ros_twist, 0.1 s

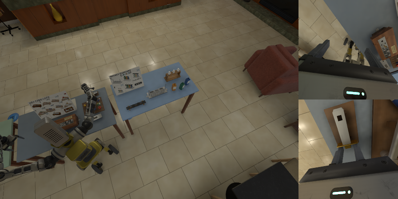R 508 -528 28, 0 0 -100, -88 48 -1, 31. L 400 300 335, 0 0 -100, 20 -98 0, 110. Base. Camera -739 -262 1642, 30 -38 -87, -79 -61 -1

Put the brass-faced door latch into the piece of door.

right_twist: {linear: {x: 0.002, y: 0.002, z: -0.004}, angular: {x: 0.00, y: 0.00, z: 0.00}}
right_gripper: {position: 0.000}
left_twist: {linear: {x: 0.000, y: 0.000, z: 0.000}, angular: {x: 0.00, y: 0.00, z: 0.00}}
left_gripper: {position: 0.110}
cmd_vel: {linear: {x: 0.000, y: 0.000}, angular: {z: 0.00}}
